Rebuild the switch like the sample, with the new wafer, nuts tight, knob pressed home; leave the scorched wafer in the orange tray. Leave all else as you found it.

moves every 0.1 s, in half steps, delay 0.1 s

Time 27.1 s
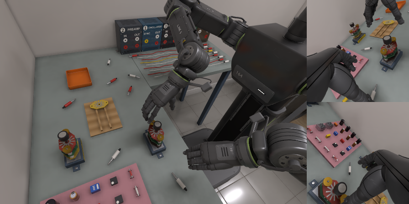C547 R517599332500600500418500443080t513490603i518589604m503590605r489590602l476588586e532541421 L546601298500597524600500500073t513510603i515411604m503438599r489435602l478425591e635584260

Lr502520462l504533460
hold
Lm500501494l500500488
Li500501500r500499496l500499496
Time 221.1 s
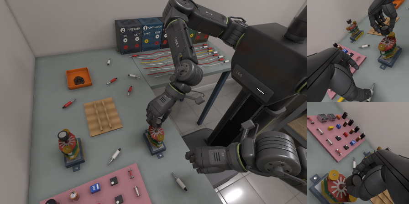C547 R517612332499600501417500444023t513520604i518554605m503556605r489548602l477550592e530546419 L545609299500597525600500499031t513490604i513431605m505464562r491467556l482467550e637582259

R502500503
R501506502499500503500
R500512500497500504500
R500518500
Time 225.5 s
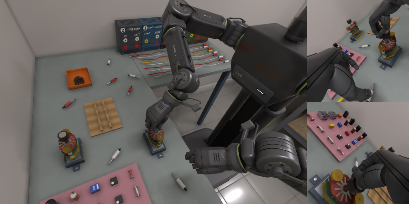C547 R515618331497600500418497443000t525552593i517547604m502549605r490546601l475549593e530550417 L545609299500597525600500499031t513490604i513431605m505464562r491467556l482467550e637582259

R498492505t485451508i501517500m501516500r501512500
R501492511t483450504i500506500m501506500r501508499l501505499
R506490515t481449500
R504484516t481464495e504486503
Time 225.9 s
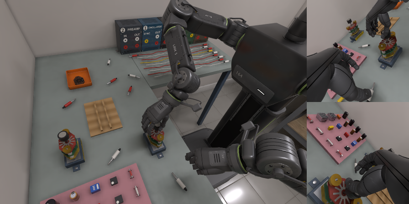C547 R515616329498600500417498444035t522521603i518568605m503569605r490566602l476568592e530549416 L545609298500597525600500499031t513490604i513431605m505464562r491467556l482467550e637582259

R504478507t497500500e504484503
R506476503t505516504
R507480505t507519504
R508484509t505513502
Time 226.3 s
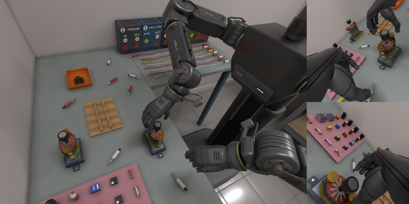C547 R515613331497600500417498444059t508497603i518568606m503569605r490569602l476570592e531547418 L545609299500597525600500499031t513490604i513431605m505464562r491467556l482467550e636582259

R507488512t502506500
R506492510
R504496507
hold
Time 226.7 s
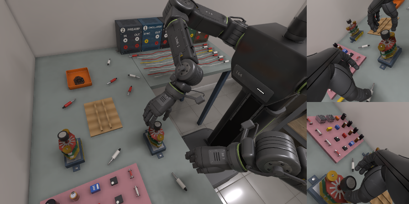C547 R516611333497600500417498444046t512510604i518568606m503569605r490569602l476570592e531545419 L545609299500597525600500499031t513490604i513431605m505464562r491467556l482467550e637582259

hold
hold
R502510503499500498500
R502522503
R501532502500500496500
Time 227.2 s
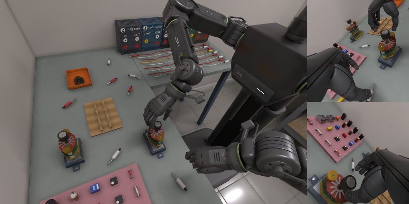C547 R517611333497600500417498444046t512510604i518568606m503569605r490569602l476570592e530546419 L545609299500597525600500499031t513490604i513431605m505464562r491467556l482467550e637582259

R503532501
R503524501
R501510502499500498500
R501502502
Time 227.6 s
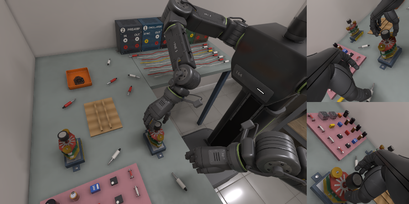C547 R517617333500600500417500444046t512510604i518568606m503569605r490569602l476570592e530549418 L545609299500597525600500499031t513490604i513431605m505464562r491467556l482467550e637582259

hold
hold
Rt500505500i500495500m500495500r500495500l500495500
hold
Rt500505500i500495500m500495500r500495500
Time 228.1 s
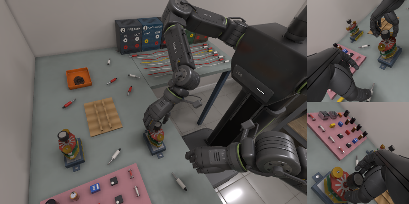C547 R517617333500600500417500444042t512512604i518566606m503566606r490566602l476567592e530549418 L545609299500597525600500499031t513490604i513431605m505464562r491467556l482467550e637582259

Rt500504500i500494500m500495500r500495500l500495500
Rt500504500i500494500m500495500r500495500l500495500
Rt500504500i500494500m500495500r500495500l501495500
Rt500504500i500494500m500494500r500495500l501495500
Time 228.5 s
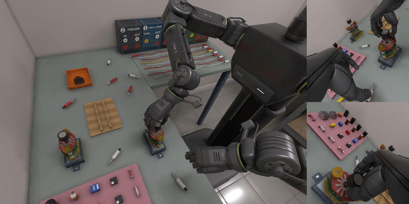C547 R517617333500600500417500444031t513516604i517560606m504561606r490561602l476562592e530549418 L545609299500597525600500499031t513490604i513431605m505464562r491467556l482467550e637582259

Rt500504500i500498500m500494500r500495500l500495500
Rt500504500m500500499r500495500l500495500
Rt500503500i500495499m500498499r500494500l500494500
Rt501510497i500491497m500496498r500495500l500495500
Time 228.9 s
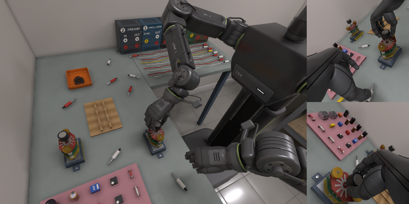C547 R517617332500600500417500444025t513520605i518557606m503557606r490555602l477556592e530549418 L545609299500597525600500499031t513490604i513431605m505464562r491467556l482467550e637582259

Rt501517495i500486496m500492498
R502498503t502519494i499486496
R502494503t501516495r500499500l500499500
Rt501513497i499489497m501495498
R502494503i500488497m501494498
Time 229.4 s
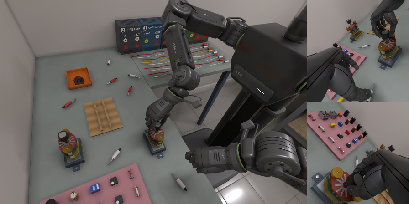C547 R517617333500600500417500444022t513521604i518556606m503556605r490549602l477551592e530549419 L545609299500597525600500499031t513490604i513431605m505464562r491467556l482467550e637582259

Rt501516496i500487497
Rt501518495i499486496m500493498
Rt501519494
hold
Rt501514496i500489497m500495498
R502494503t500505499i500496499m500498499
Rt500499500i500501500m500501500r500501500l500501500
R502492503t500499500i500501500m500501500r500502500l500502500
R502492503t500498500i500502500m500502500r500503500l500503500
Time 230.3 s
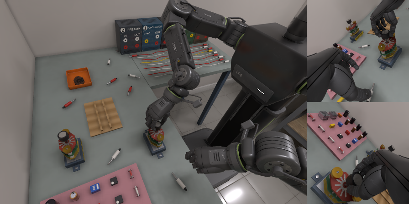C547 R517617333500600500417500444025t513520605i518558606m503558606r490550602l477551592e530549419 L545609299500597525600500499031t513490604i513431605m505464562r491467556l482467550e637582259

Rt500498500i500502500m500502500r500503500l500503500
R501496502t500495499i500506499m501505499r500507500l500507500
R501496502t500491500i500510499m501510499r500515500l500514500
R501492502t500487500i500513499m500513499r500519500l498520500
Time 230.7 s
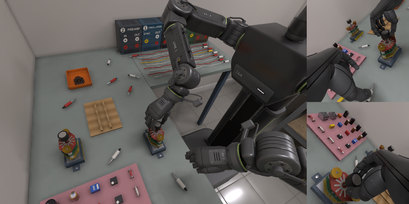C547 R517616333500600500417500444033t513516604i518562606m503562605r490556602l476557592e530549419 L545609299500597525600500499031t513490604i513431605m505464562r491467556l482467550e637582259

R502476503t500491500m500510500l500515500
R502458503r500508500l501507499e506476503
R501444511i500501500l502502499e510464513
R503440521500498500500e508468526
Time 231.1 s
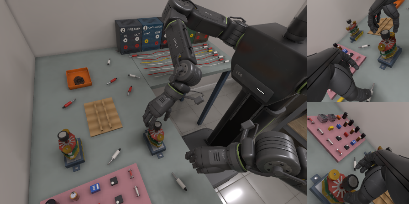C547 R517612333500600500417500444054t513506604i518573605m503573605r490573602l476574592e530547419 L545609299500597525600500499031t513490604i513431605m505464562r491467556l482467550e637582259

R505448541496494497500e504478553
R506462563494490494500e501490582
R506478593490486490500e503502615
R508486617486482487500
